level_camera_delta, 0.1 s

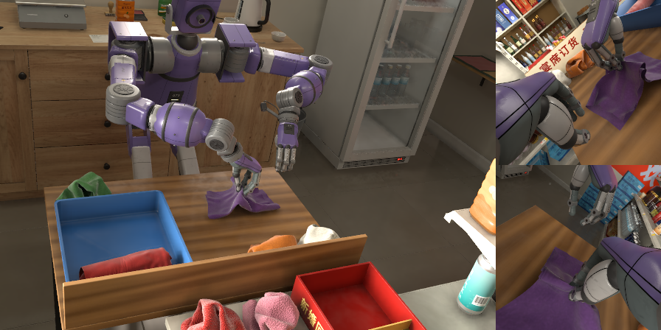R 119 858 1280, 0 100 0, 92 0 38, 0, tips 14 36 126, 20 50 126, 4 50 127, -13 47 122. L 233 834 1393, 1 98 -17, -5 17 98, 22, tips 15 -28 124, 21 -66 125, 4 -65 126, -13 -65 121. Base. Camera 927, 8 52 85, 99 -16 0

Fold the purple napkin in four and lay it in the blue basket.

R500494500500500500501t503524491i499488496m500491496r500500500 Lt500500500i500500500 B500500500
